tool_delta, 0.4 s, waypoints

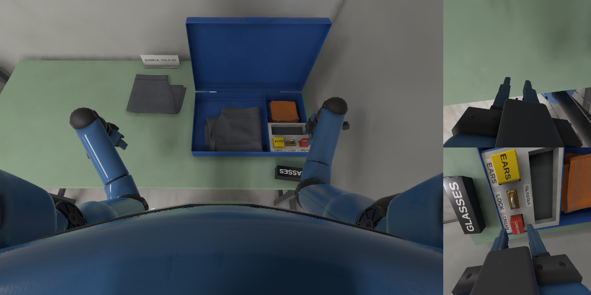R 387 790 403, 0 100 0, 1 0 100, 42. L -423 751 351, 0 100 9, 94 3 -35, 30. Base. Head 0 66. Camera 912, 0 91 41, 100 0 0

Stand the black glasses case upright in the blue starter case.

R527434504500500506532 L500500500 B500500500 E501500
